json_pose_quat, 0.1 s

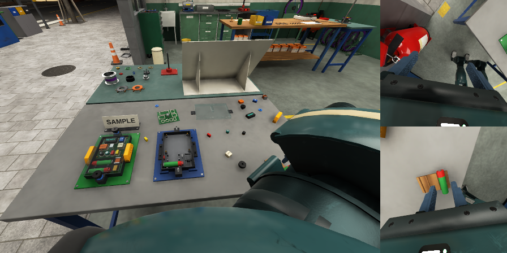R 92 -475 55, -1 0 -100, -99 16 1, 34. L 421 416 237, 0 0 -100, 0 -100 0, 110. Base. Head -37 44. Camera 95 -49 479, 58 -43 -69, -60 -80 0
{"right": {"position": [0.092, -0.475, 0.055], "rotation": [0.001, 0.647, -0.762, -0.003], "gripper": 0.034}, "left": {"position": [0.421, 0.416, 0.237], "rotation": [0.000, 1.000, 0.000, 0.000], "gripper": 0.110}, "base": [0.000, 0.000, 0.000], "head": [-0.640, 0.768]}

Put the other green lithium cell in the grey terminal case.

{"right": {"position": [0.093, -0.475, 0.053], "rotation": [0.001, 0.647, -0.763, -0.003]}}
